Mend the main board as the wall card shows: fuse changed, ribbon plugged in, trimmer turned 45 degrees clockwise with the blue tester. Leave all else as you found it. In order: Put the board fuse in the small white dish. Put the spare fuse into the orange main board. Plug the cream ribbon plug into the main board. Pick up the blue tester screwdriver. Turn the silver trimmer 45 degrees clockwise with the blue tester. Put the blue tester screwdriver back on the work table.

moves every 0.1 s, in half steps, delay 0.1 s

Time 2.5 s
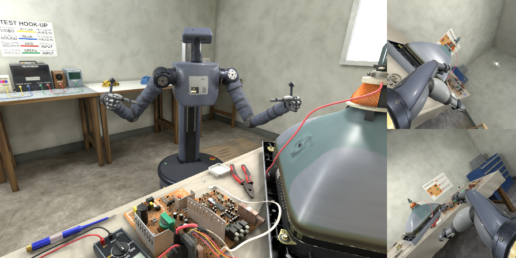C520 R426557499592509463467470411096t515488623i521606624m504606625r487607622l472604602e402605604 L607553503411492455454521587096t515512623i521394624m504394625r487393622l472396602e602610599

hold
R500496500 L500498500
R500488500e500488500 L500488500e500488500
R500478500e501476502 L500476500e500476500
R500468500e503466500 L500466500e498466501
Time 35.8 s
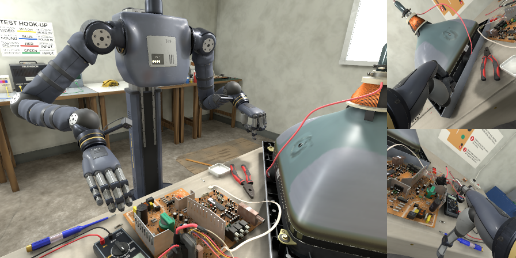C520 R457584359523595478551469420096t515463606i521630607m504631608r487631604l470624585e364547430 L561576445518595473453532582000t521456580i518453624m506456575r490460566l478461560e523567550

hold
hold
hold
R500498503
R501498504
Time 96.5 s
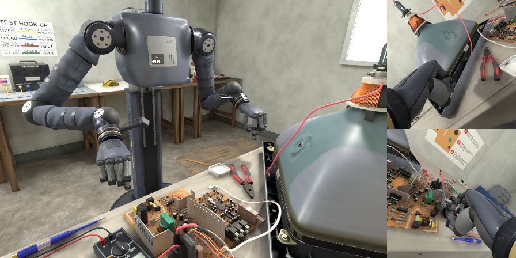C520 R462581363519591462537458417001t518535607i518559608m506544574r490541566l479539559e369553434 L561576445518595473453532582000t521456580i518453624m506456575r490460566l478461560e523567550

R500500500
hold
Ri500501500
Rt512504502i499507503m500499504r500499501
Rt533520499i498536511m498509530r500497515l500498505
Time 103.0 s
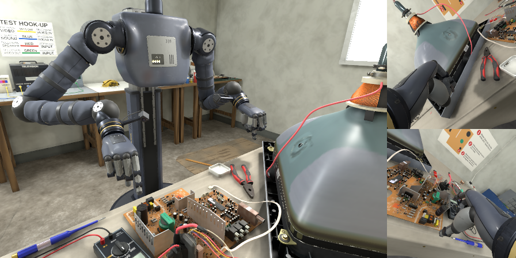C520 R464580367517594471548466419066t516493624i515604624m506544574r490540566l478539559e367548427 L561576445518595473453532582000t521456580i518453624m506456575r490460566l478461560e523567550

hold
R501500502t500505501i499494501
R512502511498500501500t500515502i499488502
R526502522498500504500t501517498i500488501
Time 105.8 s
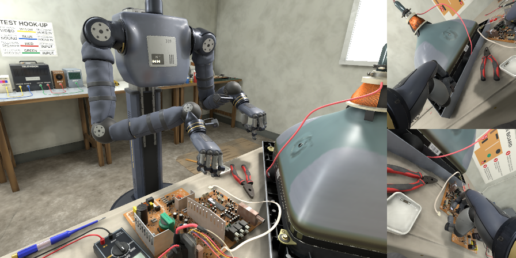C520 R514591395491594467560479423010t517529606i518566607m506544574r490540566l479539560e424569434 L561576445518595473453532582000t521456580i518453624m506456575r490460566l478461560e523567550

R501504502498500504500
R506516501492502512500
R508526501488502520500
R507530502488502520500
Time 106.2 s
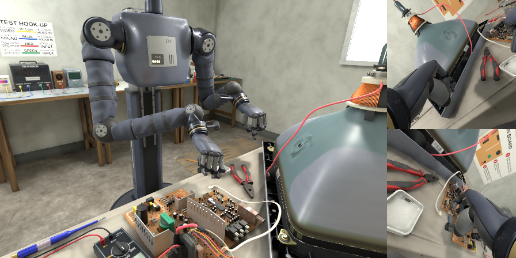C520 R514593395485592464560479423010t517529606i518565608m506544574r490540566l479539560e426569434 L561576445518595473453532582000t521456580i518453624m506456575r490460566l478461560e523567550

R507530502492502515500
R503528500
R500522500500500503500
R498514501
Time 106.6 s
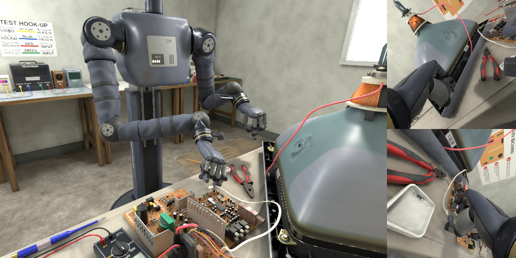C520 R515599395477589460561481423010t517529606i518565608m506544574r490540566l479539560e430569436 L561576445518595473453532582000t521456580i518453624m506456575r490460566l478461560e523567550

hold
hold
hold
R499504498
R500508497
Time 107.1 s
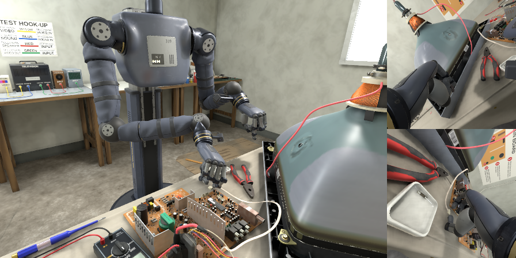C520 R515600395477589460562482423010t517529606i518565608m506544574r490540566l479539560e430569436 L561576445518595473453532582000t521456580i518453624m506456575r490460566l478461560e523567550

R500510497
R502508499
R500508500
Rt502499501
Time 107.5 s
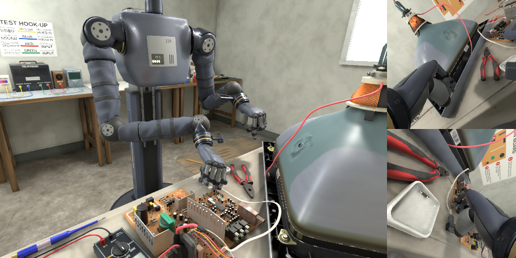C520 R515602395477589460562481423010t516530605i518565608m506544574r490540566l479539560e430569436 L561576445518595473453532582000t521456580i518453624m506456575r490460566l478461560e523567550

hold
Rt503498502
Rt502503502i500496501
Rt502504501i500495500
hold
Ri501494500
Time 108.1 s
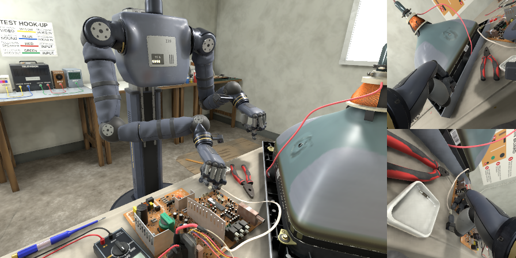C520 R515602395477589460562482423005t516532606i518561608m506544574r490540566l479539560e430569436 L561576445518595473453532582000t521456580i518453624m506456575r490460566l478461560e523567550

hold
Rt501501501i500495500
Rt501498501i500499499
Rt502501499i501496497m500500498r500500499l500500498
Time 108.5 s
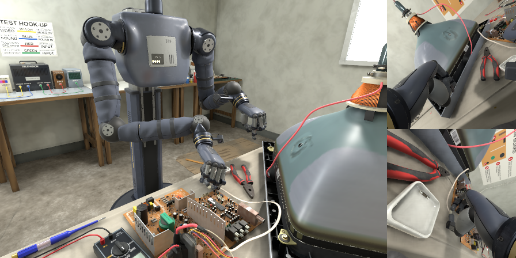C520 R515602395477589460562481423002t516534606i518558609m506544574r490540566l479539560e430569436 L561576445518595473453532582000t521456580i518453624m506456575r490460566l478461560e523567550

Rt502504498i501494496m500500497r500500497l501500497
Rt502505498i501493496m500500497
Rt502505498m500500497r500500497l501501497
Ri502492496m500500497r500500497
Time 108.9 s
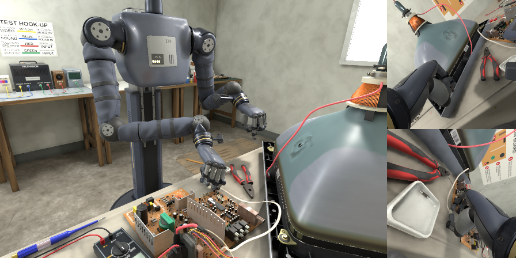C520 R515602395477589460562481423002t516534605i518558608m506544571r490540563l479539557e430569436 L561576445518595473453532582000t521456580i518453624m506456575r490460566l478461560e523567550

Rm500500497l500500498
Rm500500497r500500497l500500498
hold
R500504500t501505498m500500497r500501497l500501498
R500494500
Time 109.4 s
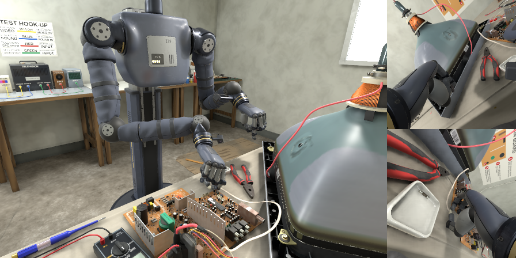C520 R515602395477589460561481423002t517534605i519558608m507544567r490540560l478540554e430569436 L561576445518595473453532582000t521456580i518453624m506456575r490460566l478461560e523567550

R503484497m500500497r500501498l500501498
R511482491t500504498i500493496m500501497r500501498l500501498
R519490489t500502499i500495498r500501499
R524498488i500496498m500501500r500502500l501500500
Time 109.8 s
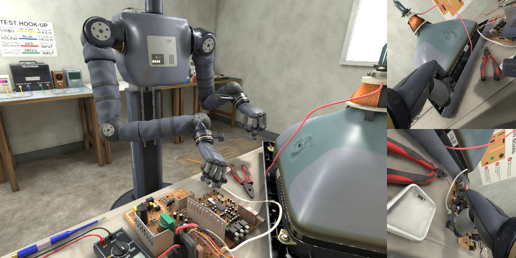C520 R516599394477589460561481423002t517534606i519558608m507544564r490541557l478541552e431568435 L561576445518595473453532582000t521456580i518453624m506456575r490460566l478461560e523567550

R521500488m500500502r500501501
R514504491l501499501
R505510496m500499502r500500501l500499501
R502508499
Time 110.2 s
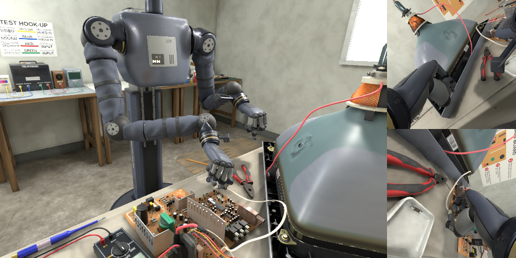C520 R520600392476588460561482423002t517534606i518558608m507545565r490542557l479541552e436567435 L561576445518595473453532582000t521456580i518453624m506456575r490460566l478461560e523567550

hold
hold
hold
Rt500501499i500498499
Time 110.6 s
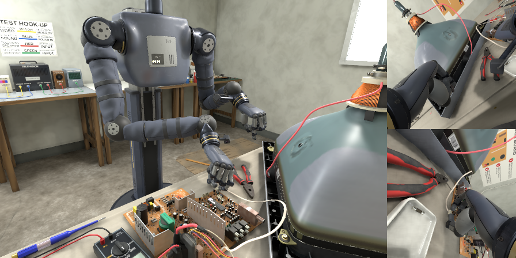C520 R520601392477589460561482423002t517534606i518558608m507544566r490542558l478540553e436567435 L561576445518595473453532582000t521456580i518453624m506456575r490460566l478461560e523567550

Rt500499500i500501500
Rt500498500i500502500
Rt500497500i500503500
Rt500496500i499506500m500500501r500500501l500500501
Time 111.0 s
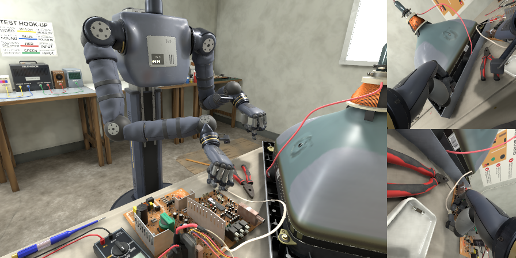C520 R520601392477589460562482423003t517533606i518558608m507544566r490542558l478540553e436567435 L561576445518595473453532582000t521456580i518453624m506456575r490460566l478461560e523567550

Rt500498500m500499505r500498503l500499504
Rm500500506r500498504
Rm500500506r500498504l500500503
Rm500500504r500499503l500500503
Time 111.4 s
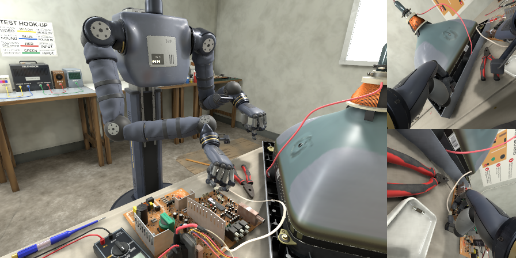C520 R520601392476589460562482423009t517530606i518564608m507543570r490541561l478539556e436567435 L561576445518595473453532582000t521456580i518453624m506456575r490460566l478461560e523567550

Rr500500502l501500502
R501500502496500508500r500500502
R503500503492502522500r500500502l501500501
R505500506490502532500r500500502e545482489
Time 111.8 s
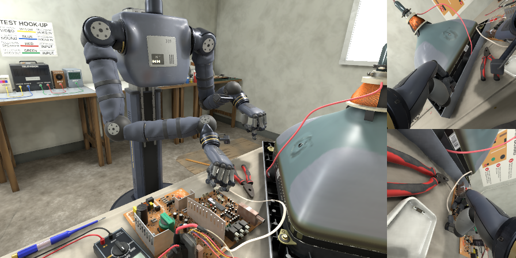C520 R520601392474588459562482423009t517530606i517564608m507543574r490540564l479539558e436567435 L561576445518595473453532582000t521456580i518453624m506456575r490460566l478461560e523567550

R505500506488502536500e549476478
R503502503488504536500e550472476
R503502503490504535500e552472481
R503504503488504533500e551470483
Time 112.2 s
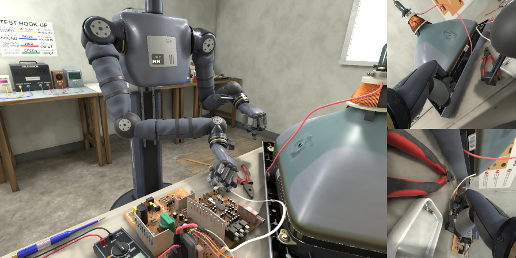C520 R520601393453575453564491423009t517530606i517564608m507543574r490540566l479539559e446562431 L561576445518595473453532582000t521456580i518453624m506456575r490460566l478461560e523567550

R504504502488502533500e551470489
R503502500492502525500
R500500500
hold
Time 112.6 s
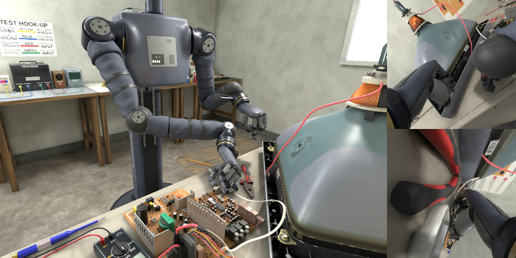C520 R520601393437558449563500422009t517530606i517564608m507543574r490540566l479539559e456557429 L561576445518595473453532582000t521456580i518453624m506456575r490460566l478461560e523567550

R497500500500500500500
hold
R500502500e502494493
R502504499e502492490
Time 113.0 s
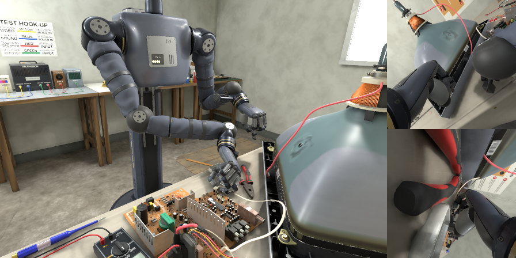C520 R520600393436557449563500422009t517530606i517564608m507543574r490540566l479539559e457557430 L561576445518595473453532582000t521456580i518453624m506456575r490460566l478461560e523567550

Re502494493
hold
R499500498
hold
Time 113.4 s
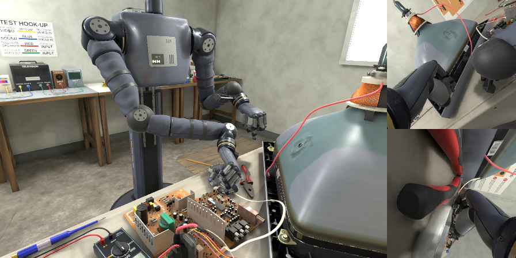C520 R520601393436557449563500422009t517530606i517564608m507543574r490540566l479539559e457556428 L561576445518595473453532582000t521456580i518453624m506456575r490460566l478461560e523567550

hold
Rt501505500i501494499
hold
hold
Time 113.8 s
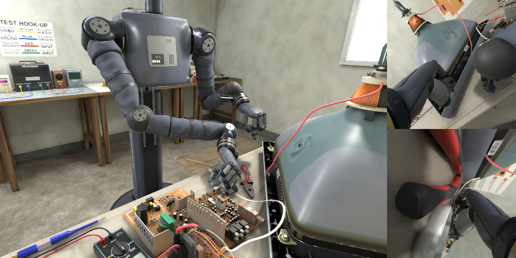C520 R520601392436557449563500422008t517531606i518564608m507543574r490540566l479539559e457556428 L561576445518595473453532582000t521456580i518453624m506456575r490460566l478461560e523567550

Rt500502500i500495500
Rt500500499i500497499
Rt501507496i502491495m500500498r500501498l500500498
Rt501509495i502490494m500500497r500500497
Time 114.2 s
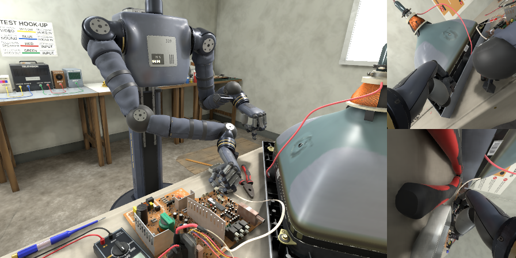C520 R520601392436557449563500422002t517534606i518559608m507543574r490540566l479539559e457556428 L561576445518595473453532582000t521456580i518453624m506456575r490460566l478461560e523567550

R500500500t501506497i502492496m500500497l501500497
Rt500507497m500500497r500500497
Rt501507497m500500497r500500497l501501498
Rt501508496i501491495m500500497l500500498
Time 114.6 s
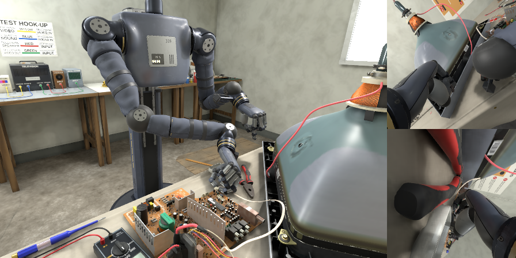C520 R520601392436557449563500422002t518534606i519558608m507543570r490540563l479540556e457555428 L561576445518595473453532582000t521456580i518453624m506456575r490460566l478461560e523567550

Rt501510495i501490494m500500497r500500497l500500498
Rt501511495i501489494m500500497l500500498
R500496500t500507497i501492496m500500497r500501497l500501498
R499480498502500499500t501507497m500500497l500501498e497492481
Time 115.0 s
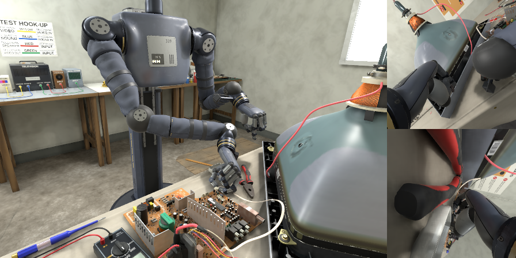C520 R520601392436557449563500422002t518534606i518558608m507543566r491540559l479540554e457556428 L561576445518595473453532582000t521456580i518453624m506456575r490460566l478461560e523567550

R500468497503500495500m500501498e495486465
R501474494511500485500r499501499l500501499e485486460
R499486493519500479500e474492462
R500490490522500474500e466498468
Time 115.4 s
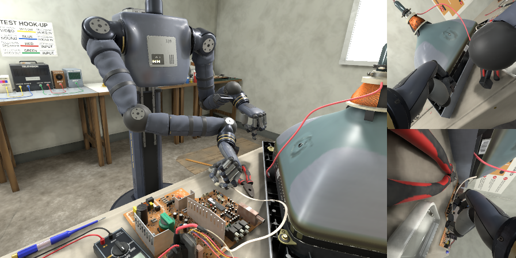C520 R520597392439562451563500422002t518534606i518558608m507544563r490541557l479541552e455554422 L561576445518595473453532582000t521456580i518453624m506456575r490460566l478461560e523567550

R500492490524500472500m500501499r500501499l500500499e461506475
R500492490524500472500
R498492488523500471500
R498492488523500471500
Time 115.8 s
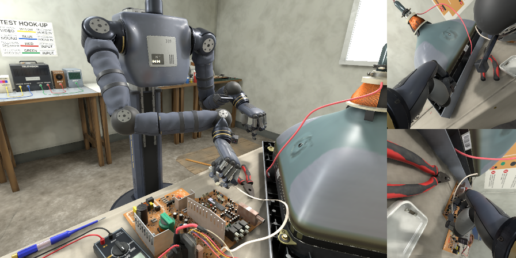C520 R521596391454581463563501422003t518534606i518558608m507545563r490542556l478542551e447554417 L561576445518595473453532582000t521456580i518453624m506456575r490460566l478461560e523567550

R498494488524500472500
R498494488524500472500
R498494488523500471500
R498496488523500471500
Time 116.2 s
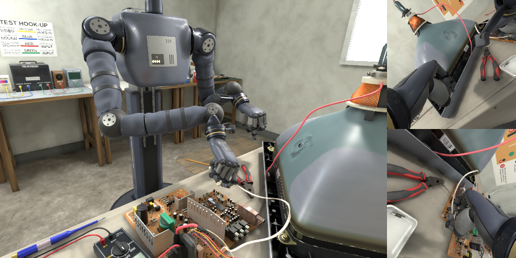C520 R521594389472594479563501423003t518534606i518558608m507545563r490542556l478541551e438556414 L561576445518595473453532582000t521456580i518453624m506456575r490460566l478461560e523567550

R500498487523500471500
R500500484524500472500
R500500484524500472500
R498502486523500471500
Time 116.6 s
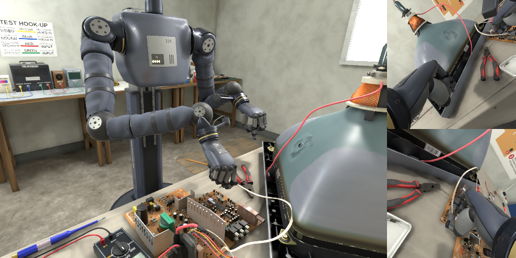C520 R522594386493600495564501423003t518534606i518558608m507545563r490542556l478541551e430558414 L561576445518595473453532582000t521456580i518453624m506456575r490460566l478461560e523567550

R497502484523500471500
R497502484523500471500
R500504484523500471500
R500504484523500471500
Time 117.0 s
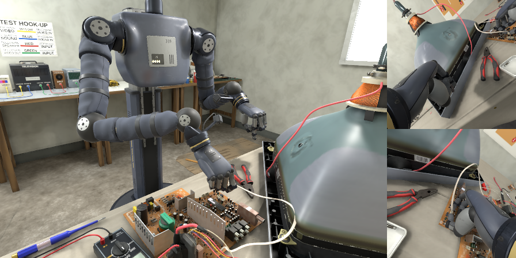C520 R523594384514598512564501423003t518534606i518558608m507545563r490542556l478541551e422559414 L561576445518595473453532582000t521456580i518453624m506456575r490460566l478461560e523567550

R500504484521500472500
R498504486519500476500
R500506490516500482500
R501514494509500490500
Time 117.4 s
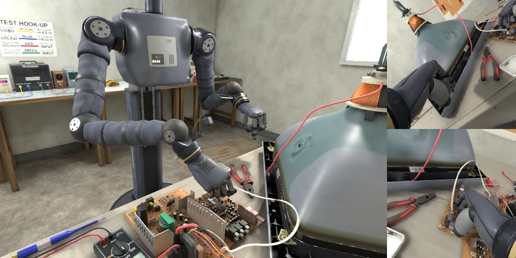C520 R523595381533590527564500423003t518534606i518558608m507545563r490542556l478541551e416560415 L561576445518595473453532582000t521456580i518453624m506456575r490460566l478461560e523567550

R502518496
R502512499
hold
hold
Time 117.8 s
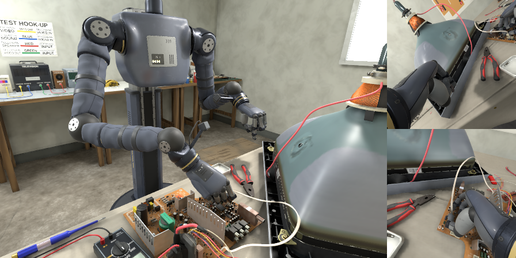C520 R524598380537588531564501423003t518534606i518558608m507545563r490542556l478541551e416560415 L561576445518595473453532582000t521456580i518453624m506456575r490460566l478461560e523567550

hold
R503502500500494497500
R503504500500490497500
R502504499500492500500
